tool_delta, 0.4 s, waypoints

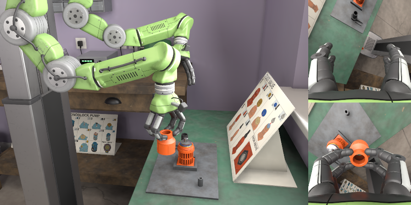R 25 412 807, 0 100 0, -78 0 -63, 23, tips 19 -20 130, 18 18 130, -18 17 130, -18 -19 130. L 84 328 1181, -16 88 -44, -94 -27 -21, 126, tips 18 74 147, 18 -74 147, -18 -74 147, -18 74 147. Base. Camera 564, -1 34 94, 100 3 0

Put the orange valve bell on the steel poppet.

R497454474500500410485t500506497i500488494m500489495r500513493 L500500500 B500500500
